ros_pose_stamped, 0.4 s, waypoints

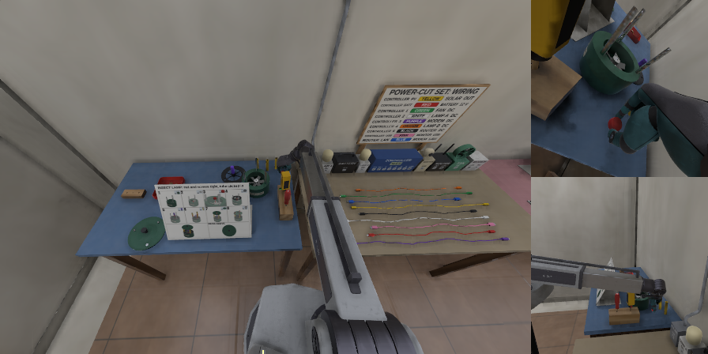R 756 286 74, 11 -2 -99, -19 98 -4, 5, tips 15 29 122, 16 65 123, 7 33 79, -8 30 71, -17 31 63. Base. Camera 29 192 893, 62 17 -77, 27 -96 0
pose: {position: {x: 0.7561, y: 0.2863, z: 0.0743}, orientation: {x: -0.097, y: 0.994, z: -0.015, w: 0.052}}
gripper: {position: 0.0048}
thumb: {thumb_x: 0.0149, thumb_y: 0.0291, thumb_z: 0.1218}
index: {index_x: 0.0156, index_y: 0.0648, index_z: 0.1225}
middle: {middle_x: 0.0067, middle_y: 0.0329, middle_z: 0.0786}
ring: {ring_x: -0.0079, ring_y: 0.0296, ring_z: 0.0712}
little: {little_x: -0.0170, little_y: 0.0307, little_z: 0.0628}
base: {forward: 0.0000, left: 0.0000, turn_left: 0.000}

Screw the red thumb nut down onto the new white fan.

pose: {position: {x: 0.7519, y: 0.2919, z: 0.1756}, orientation: {x: -0.010, y: 0.998, z: -0.019, w: 0.051}}
gripper: {position: 0.0000}
thumb: {thumb_x: 0.0151, thumb_y: 0.0335, thumb_z: 0.1207}
index: {index_x: 0.0155, index_y: 0.0609, index_z: 0.1215}
middle: {middle_x: 0.0066, middle_y: 0.0326, middle_z: 0.0782}
ring: {ring_x: -0.0080, ring_y: 0.0292, ring_z: 0.0693}
little: {little_x: -0.0165, little_y: 0.0304, little_z: 0.0633}
base: {forward: 0.0000, left: -0.0001, turn_left: 0.000}
